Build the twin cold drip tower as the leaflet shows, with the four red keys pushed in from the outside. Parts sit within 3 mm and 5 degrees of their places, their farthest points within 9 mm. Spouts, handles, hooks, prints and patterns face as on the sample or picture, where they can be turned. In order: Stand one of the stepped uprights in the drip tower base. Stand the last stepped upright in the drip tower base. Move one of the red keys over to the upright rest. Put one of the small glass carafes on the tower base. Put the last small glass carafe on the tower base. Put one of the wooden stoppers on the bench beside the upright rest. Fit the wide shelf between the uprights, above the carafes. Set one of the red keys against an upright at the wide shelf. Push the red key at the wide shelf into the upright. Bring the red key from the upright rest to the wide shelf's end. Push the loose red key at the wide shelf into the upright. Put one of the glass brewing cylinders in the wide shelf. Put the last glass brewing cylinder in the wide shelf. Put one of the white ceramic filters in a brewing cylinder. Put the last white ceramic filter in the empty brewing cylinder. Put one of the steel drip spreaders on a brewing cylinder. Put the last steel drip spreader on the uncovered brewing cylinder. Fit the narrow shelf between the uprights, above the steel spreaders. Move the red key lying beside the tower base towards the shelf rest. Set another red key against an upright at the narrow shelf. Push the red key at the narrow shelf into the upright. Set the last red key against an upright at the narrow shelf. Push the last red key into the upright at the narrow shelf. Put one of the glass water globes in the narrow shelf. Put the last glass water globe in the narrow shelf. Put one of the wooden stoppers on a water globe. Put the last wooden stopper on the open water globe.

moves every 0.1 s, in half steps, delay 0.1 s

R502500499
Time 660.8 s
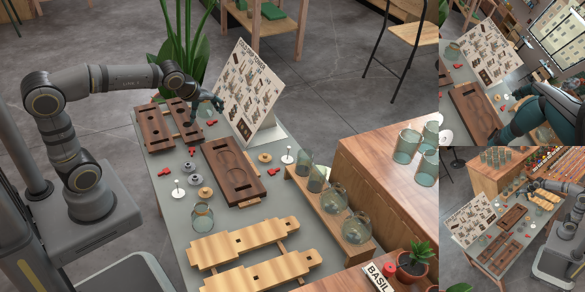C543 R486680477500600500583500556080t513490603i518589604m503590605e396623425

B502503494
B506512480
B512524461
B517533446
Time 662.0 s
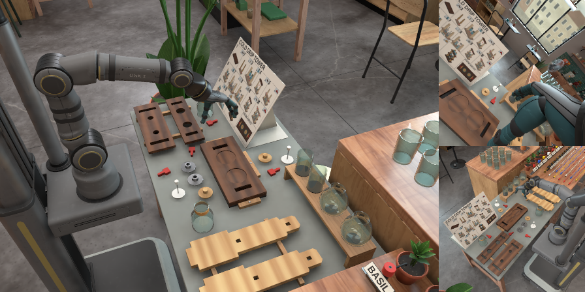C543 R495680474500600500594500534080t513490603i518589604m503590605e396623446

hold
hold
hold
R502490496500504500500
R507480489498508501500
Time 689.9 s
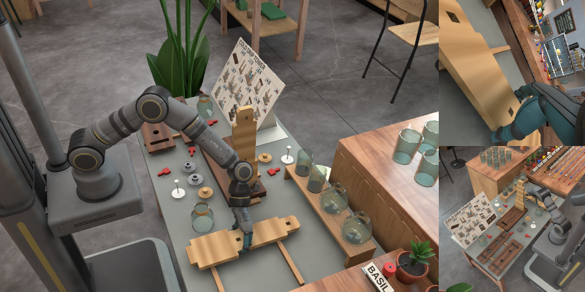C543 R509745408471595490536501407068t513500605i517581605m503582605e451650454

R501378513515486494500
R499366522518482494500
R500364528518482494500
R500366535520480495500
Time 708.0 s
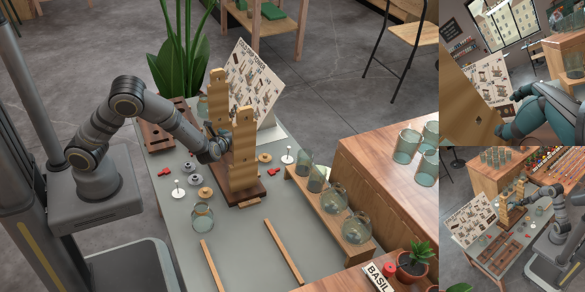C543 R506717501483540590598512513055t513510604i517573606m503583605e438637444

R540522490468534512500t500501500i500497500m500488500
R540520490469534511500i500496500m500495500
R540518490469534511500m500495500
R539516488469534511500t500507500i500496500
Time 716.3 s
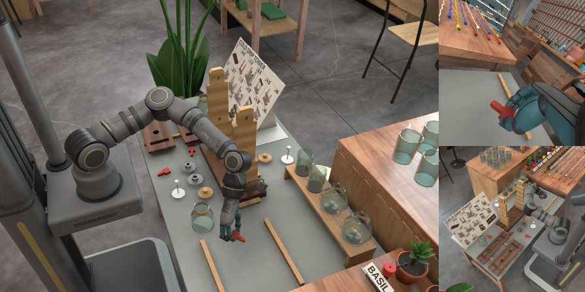C543 R505737403519597488443501418020t513523604i517555606m503556605e452673483

R476586498500514500500
R488562500
R496540500
R500522500
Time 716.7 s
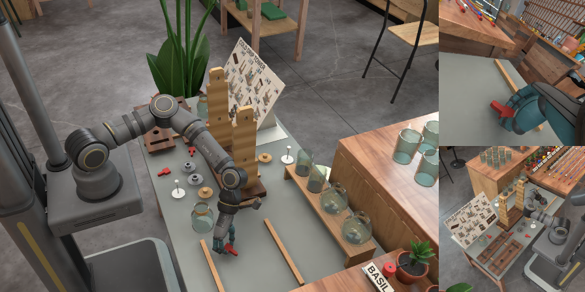C543 R501752403518597486437501423020t513523604i517555606m503556605e453682483

hold
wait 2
Rt501512497i500491498m500496499
Rt500499500i500499500m500499500
Ri500501500m500501500
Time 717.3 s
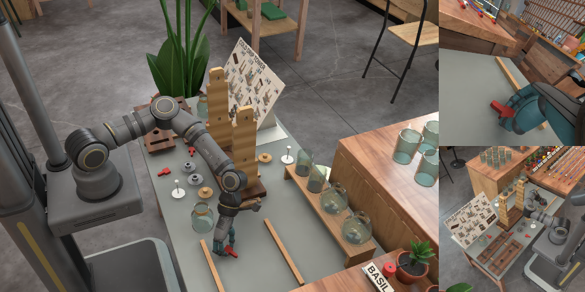C543 R501753403518597486437501423020t513522604i517555606m503556605e453682483

Rt500499500i500502500m500502500
Rt500499500i500502500m500503500
Rt500498500i500503500m500503500
Rt500494500i500507500m500508500
Rt500495500m500509500
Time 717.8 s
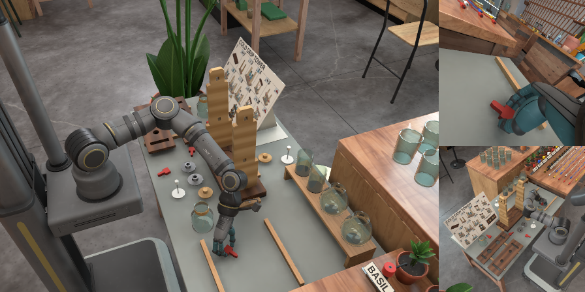C543 R501753403518597486437501423026t513519604i518558606m503558605e453682483

Rm501509500
hold
R499494498
R499486498
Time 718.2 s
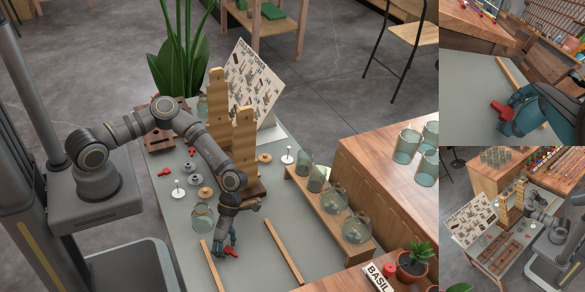C543 R501753403518597486437501423039t512515604i518564606m504568605e453682483

R500468500t500494500i500505499m500504500
R500446500t500489500i500511499m500508500e492480507
R500420500t500487500i500513500m499509501
R500400500i500509500
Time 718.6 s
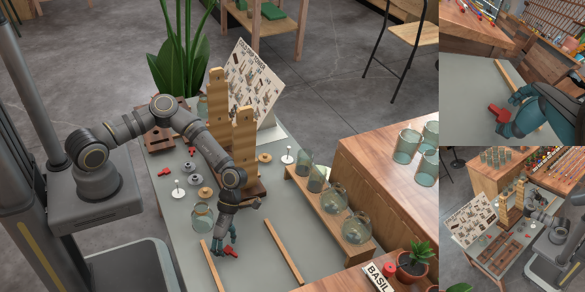C543 R501747403518597486437501423052t512508605i518572605m504574605e452679484

R500384500
R500378500
R500382500
R502396499
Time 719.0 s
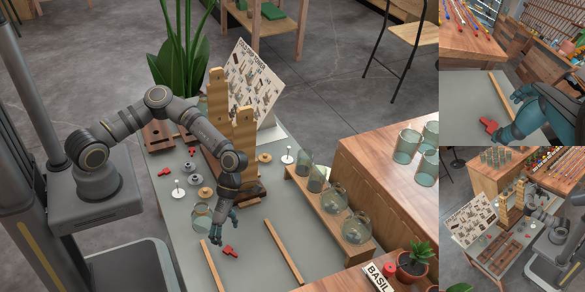C543 R501728403518597486437501423065t512501604i518578605m503578606e449669484

R501420497
R502444499
R500468500
R500484500
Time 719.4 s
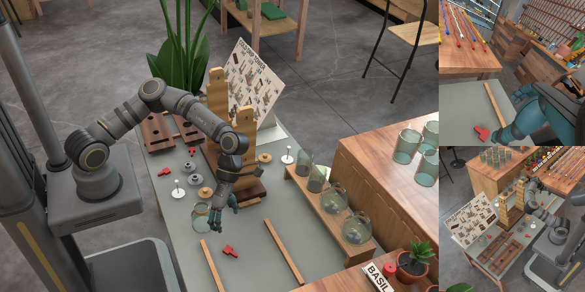C543 R501715403518597486437501423065t512501604i518578605m503578606e448665483

hold
hold
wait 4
R500502500
hold
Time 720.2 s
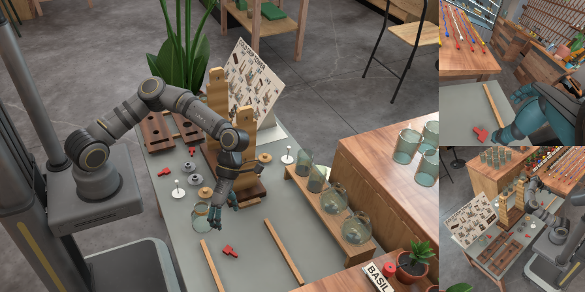C543 R501713403518597486437501423065t512501604i518578605m503578606e448664483

hold
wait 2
R498498501
R489498504501500502500e492488502
R474498511503500505500e480468502
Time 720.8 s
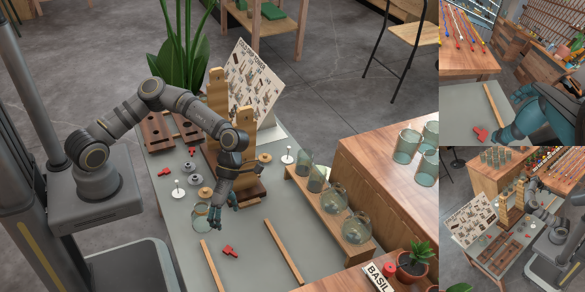C543 R501713403518597486437501423065t512501604i518578605m503578606e448664483

R459500517505496509500e466444502
R449504528505492513500e451424496
R444510538508484516500e439410488
R444516550509474518500e428404478
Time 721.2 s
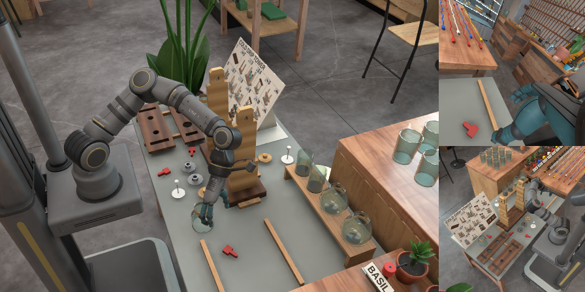C543 R492714408512599490440499420065t512501604i518578605m503578606e440653483

R449520559510464520500e421404466
R456522566509456518500e420412457
R467520569508450516500e426424451
R477518567507450512500e435438450
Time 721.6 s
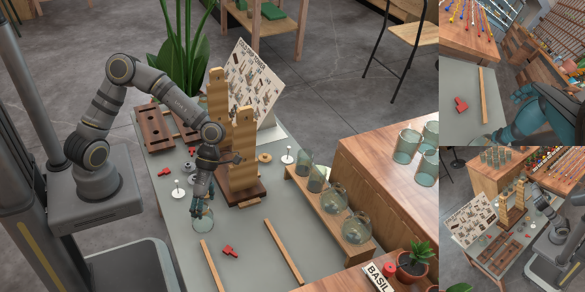C543 R485717417504600496457498410065t512501604i518578605m503578606e430640479

R485514560507456508500e446454453
R492510545505466504500e461468463
R496504528503480501500
hold
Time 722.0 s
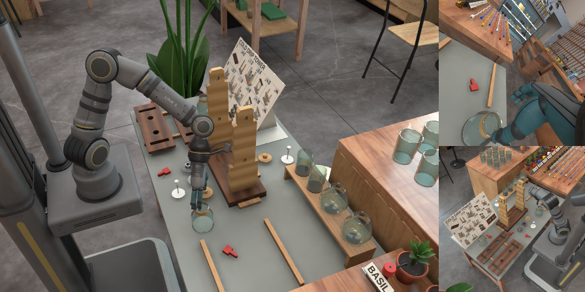C543 R482719427500600500481500402065t512501604i518578605m503578606e420631471

hold
hold
R502510499
R501520497
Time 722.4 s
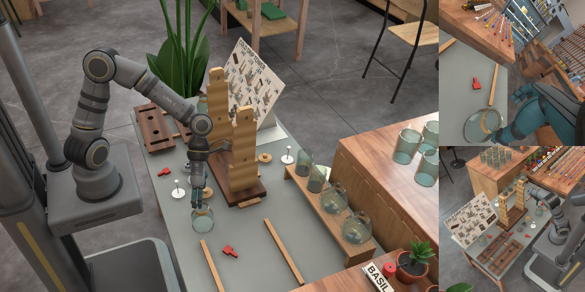C543 R482719428500600500483500401065t512501604i518578605m503578606e419630470

R501528497501500502500
R499528498
R500520500
hold
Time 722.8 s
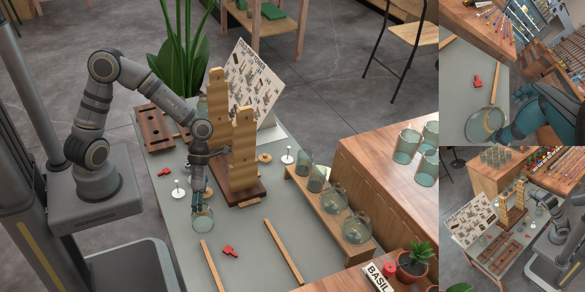C543 R481724428500600500483500401065t512501604i518578605m503578606e422632472

hold
hold
R502510499
R500520500
R500534500499498498500
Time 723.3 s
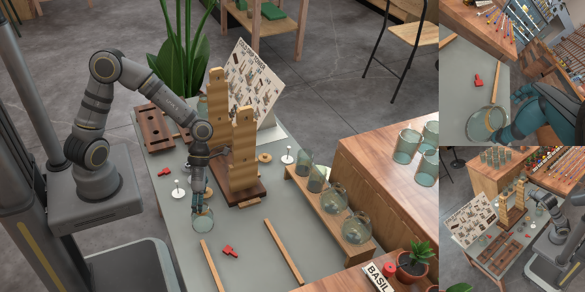C543 R482725428500600500483500401065t512501604i518578605m503578606e423633473

R501542502
R500542500
R501534502
R500520500
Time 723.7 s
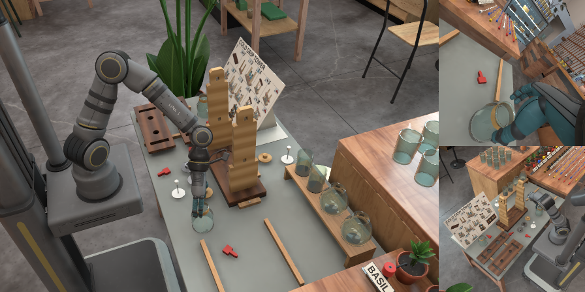C543 R482731428500600500484500401065t512501604i518578605m503578606e425635475

hold
hold
Rt500503500i500497500m500498500
Rt500508500i500492500m500492500
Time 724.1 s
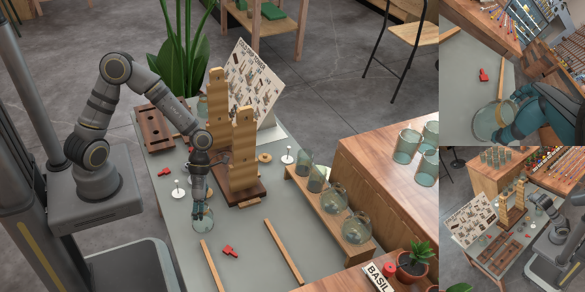C543 R481734428500600500484500401064t512501604i518577605m503578606e427637476

Rt500512500i500488500m500489500
Rt500512500i500488500m500488500
Rt500511500i500488500m500488500
Rt500510500i500498500m500494499
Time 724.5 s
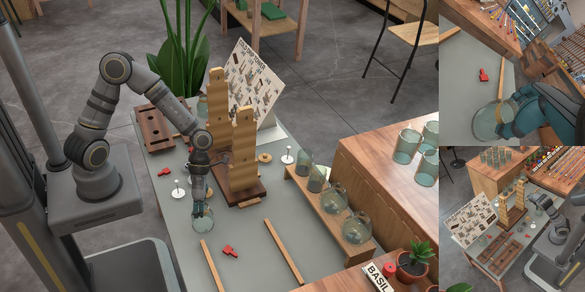C543 R481734428500600500484500401040t512512605i518565606m503565606e426637476

Rt500501500i500498500m500499499
Rt501510498i500493498m501497498
Rt502518496i500487497m501493498
Rt502521495i499486497m500492498
Rt502523495i499485497m500491498
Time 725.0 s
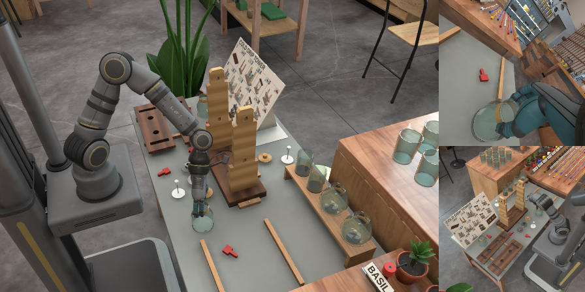C543 R481734428500600500484500401038t513513604i518564605m504564605e427637476

hold
R502496499
R502488499
R501478502500498500500
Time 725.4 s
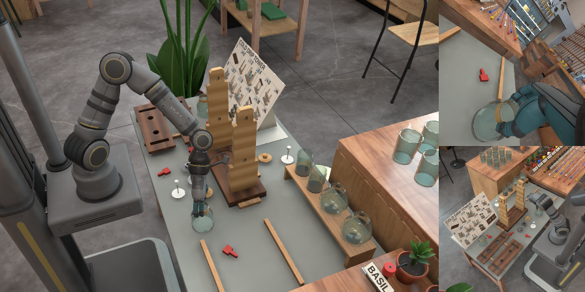C543 R481734428500600500484500401037t513513605i518563605m503564605e426636476

R499462510498490501500
R496452521499480503500
R494446541497470507500
R492450556495462508500
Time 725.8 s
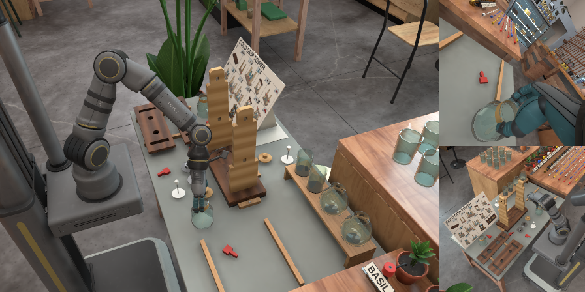C543 R481727430500600499491499400037t513513605i518563605m503564605e420632473

R493458570494458510500
R495466573496456512500
R499472573497456514500
R501474572497456514500
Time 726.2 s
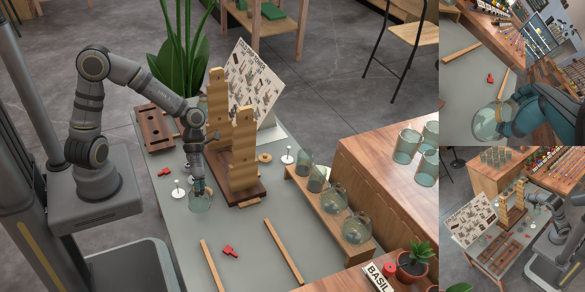C543 R480720442494600496515497401037t513513605i518563605m503564605e412628469

R505476571498456513500
R509478569500456512500
R512482567502456511500
R517484567502456508500
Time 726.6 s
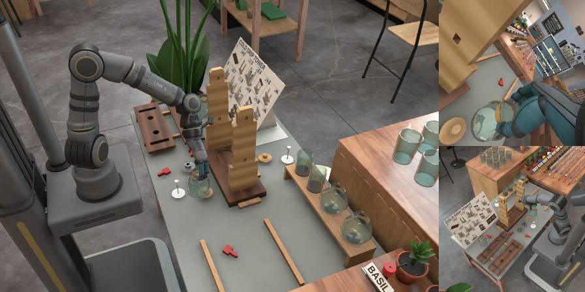C543 R480717453489599492538497408037t513513605i518563605m503564605e409627466

R522484564505454504500
R525486562507454503500
R531488556507454500500
R536490553509454499500
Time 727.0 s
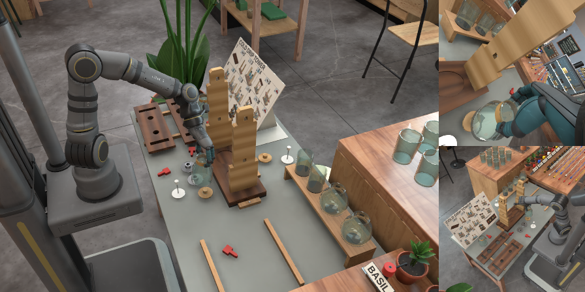C543 R483714464488599491561501421037t513513605i518563605m503564605e408626465

R542492547510456497500
R546494542510456494500
R552498536511456491500
R558500531511456491500
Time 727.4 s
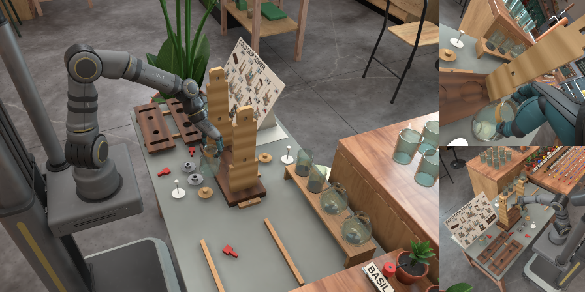C543 R491713473492599494582503443037t513513605i518563605m503564605e408626465

R563506523509456492500
R568512516509456492500t500523494
R567522507508456493500
R563530500508460493500
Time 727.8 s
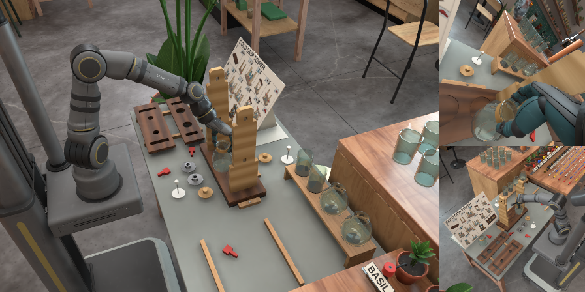C543 R502714478497600498594502466037t512514604i518563605m503564605e413628467

R546540496504470495500
R530546496502480496500
R514544496t502522495
R505536497
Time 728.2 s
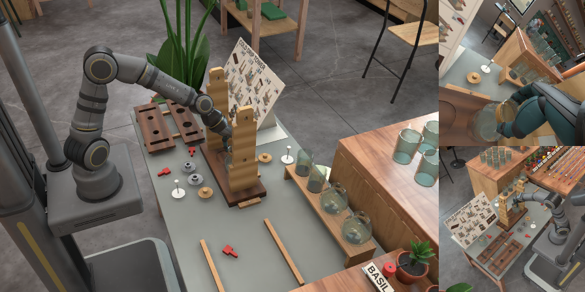C543 R509720477500600500598500482037t511514604i518563605m503564605e418630468

R501522497
hold
hold
hold
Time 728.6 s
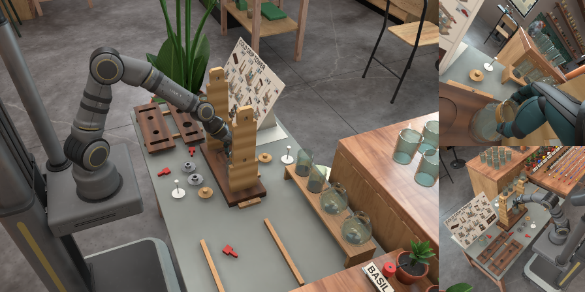C543 R510725477500600500599500484037t512513604i518563605m503564605e421631470

R502502499503500501500
R502504499
R502510499
R502512499
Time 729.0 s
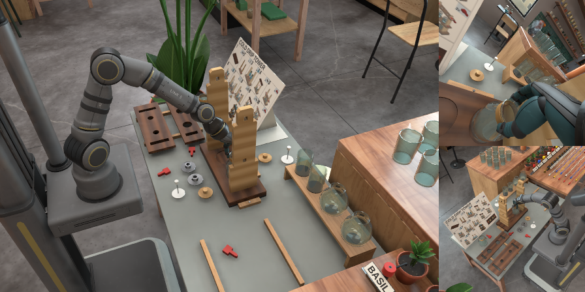C543 R510726477500600501599500484037t512513604i518563605m503564605e422632470

R501512497
R501510497
Rt503522495
hold
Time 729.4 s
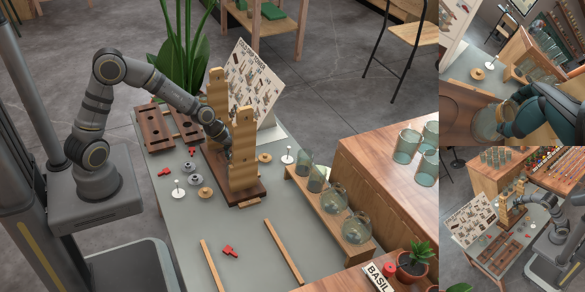C543 R510728477500600501599500484037t512513604i518563605m503564605e422632471

R500500500
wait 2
Rt501512498i500493499m500496499
Rt499500500i500499500m500499500
Rt500499500i500501500m500501500
Rt500499500i500502500m500502500
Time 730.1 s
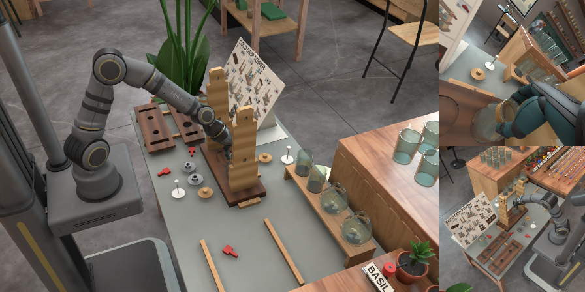C543 R510728477500600501599500484040t512512604i518564605m503564605e422632471

Rt500499500i500502500m500503500
Rt500498500i500503500m500503500
Rt500493500i500507500m500507500
Rt500494500
Rt500496500
hold
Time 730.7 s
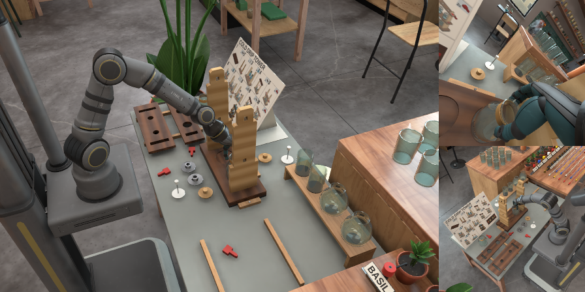C543 R510728477500600501599500484052t512506604i518571605m503572605e422632471

R502496499
R502486499m501500500
R500466500t501495500i500505500m501505500
R500442500500496500500
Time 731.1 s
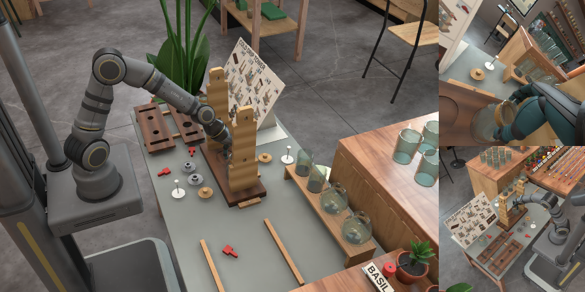C543 R510727477500600501599500484055t512505604i518573605m503573605e422632471

R499414505500494500500
R499392510498488501500
R497378518497484502500
R495372526495480503500
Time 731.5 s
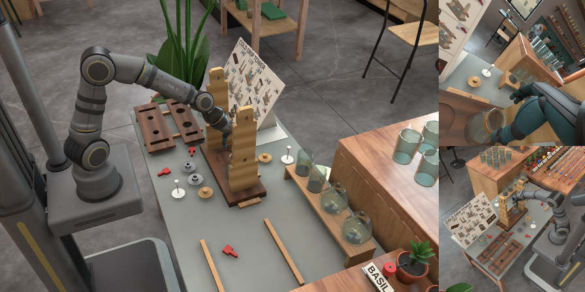C543 R510710479500600500599500490064t513500604i518577605m504578605e415627462

R491372536493478504500
R489372544490476503500
R488376554489476504500
R488380561489474504500
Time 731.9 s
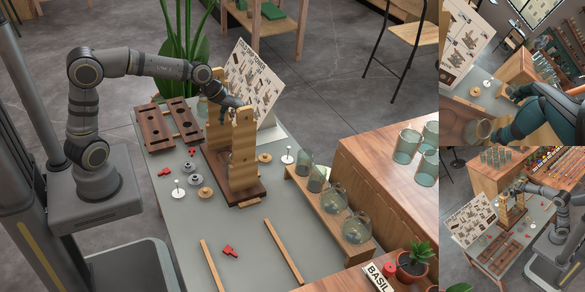C543 R508690484499600496600501501065t513500604i518577605m504578605e411625458

R484388570490474506500
R481394577490472506500
R477402586490474506500
R475412594491474505500
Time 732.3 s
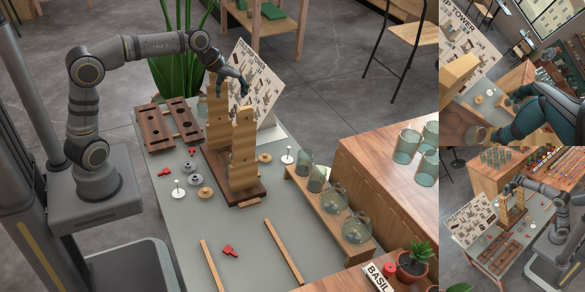C543 R505669498497599488598506519065t513500604i518577605m504578605e412626460

R472426605494474506500
R468442615494476506500
R465460621496478505500
R462480623498480504500
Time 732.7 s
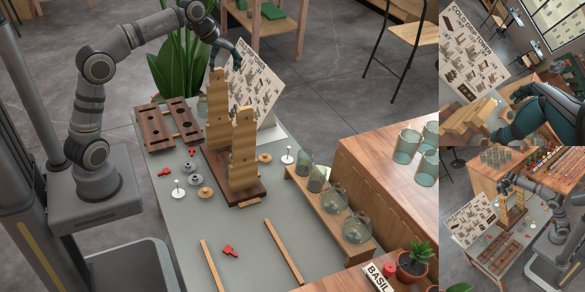C543 R500659514495599484595509531065t513500604i518577605m504578605e415628466

R460500624502480503500
R461520621504482502500
R463538618505484501500
R463552613507488500500
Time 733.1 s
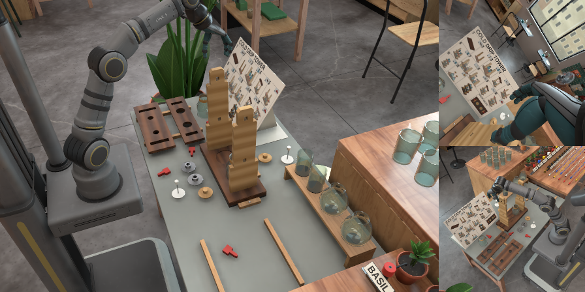C543 R493659536496599484590511541065t513500604i518577605m504578605e420634477

R464566608509488499500
R466576599512490500500
R468586591512490500500
R470594583513492499500
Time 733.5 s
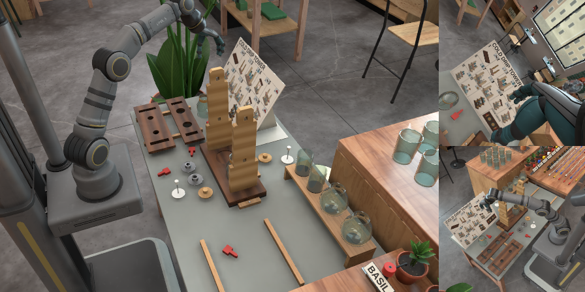C543 R487670554496599488587509548065t513500604i518577605m504578605e420638484

R472602577512494497500
R473606572512494497500
R475612564511492498500e486522532
R479616555511492498500
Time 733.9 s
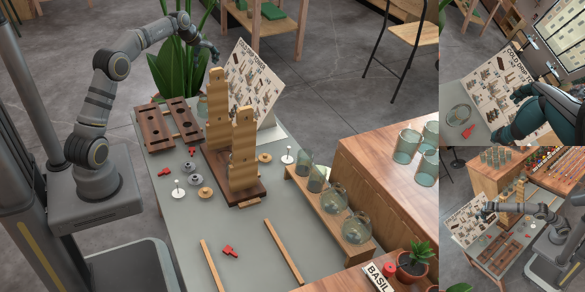C543 R482690570498600495585504552065t513500604i518577605m504578605e418642490

R483620545508492498500
R487624536508492498500
R490618527506492499500
R493606516
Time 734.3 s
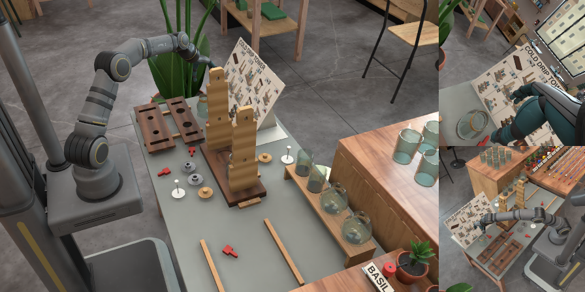C543 R479712577499600499582501557065t513500604i518577605m504578605e417648496

R498584508502496499500
R501560502
R502534499
hold
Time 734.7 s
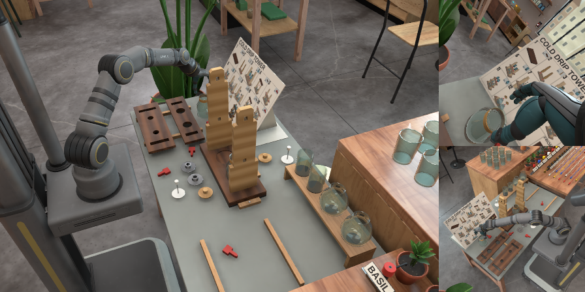C543 R478723578500600500581500558065t513500604i518577605m504578605e417651498

R501504497
hold
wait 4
R502496499
hold
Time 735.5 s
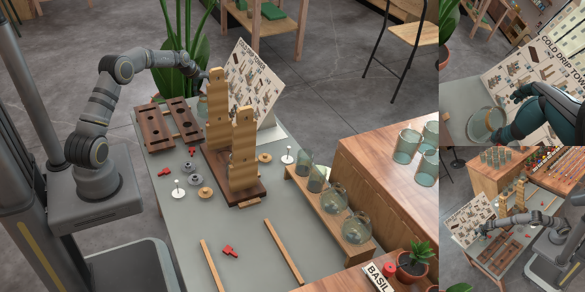C543 R478724578500600500581500558065t513500604i518577605m504578605e417652499

hold
R501498497
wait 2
R501510497
R501522497
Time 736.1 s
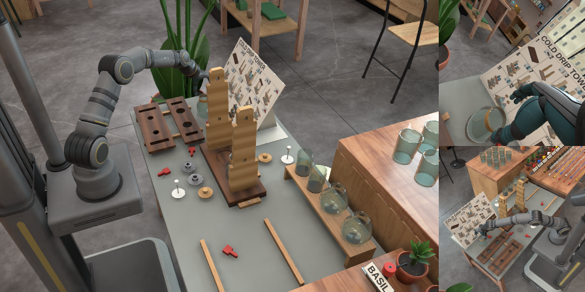C543 R478724578500600500581500558065t513500604i518577605m504578605e418651499

R501536497
R502544499
R500542500
R500534500
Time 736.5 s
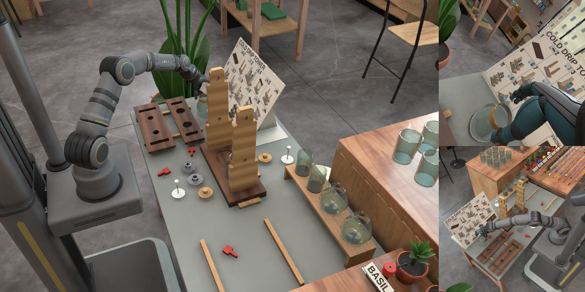C543 R479731578500600500581500558065t513500604i518577605m504578605e418654501

R500520500
hold
hold
R501498497t500503500i500497500m500497500
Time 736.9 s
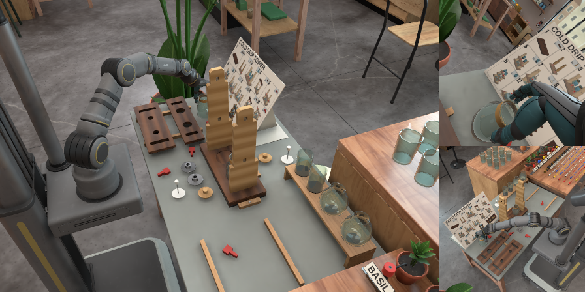C543 R478734578500600500581500558065t513500604i518577605m504578605e418655501

Rt500509500i500491500m500492500
Rt500512500i500487500m500488500
Rt500512500i500488500m500488500
Rt500511500i500488500m500488500
Rt499507500i500498500m500495500
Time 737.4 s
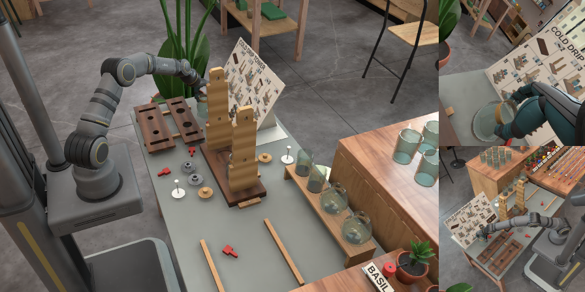C543 R478734578500600500581500558041t513511605i518565605m504565605e418655501

Rt500503500i499498500m500499500
Rt501512498i499493498m500498498
Rt502520496i499487497m500494498
Rt501522495i500486497m500493498
